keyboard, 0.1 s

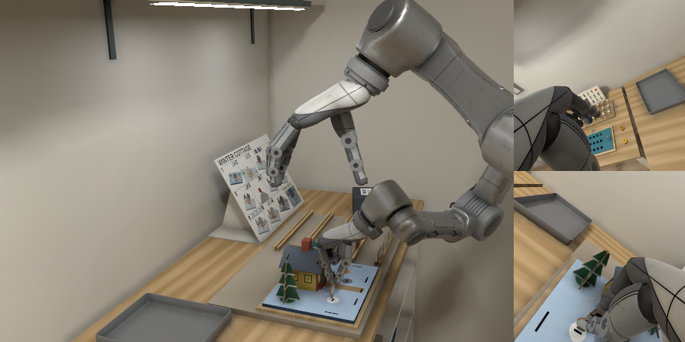R 158 575 1101, -5 100 2, -90 -6 43, 0, tips 17 41 135, 18 56 136, 7 48 72, -11 45 64. L 85 217 739, 0 100 0, 99 0 -13, 104, tips 9 10 133, 25 -112 135, 6 -113 135, -11 -113 131. Base. Camera 1465, -1 27 96, 100 3 0

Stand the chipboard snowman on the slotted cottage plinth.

R> w1
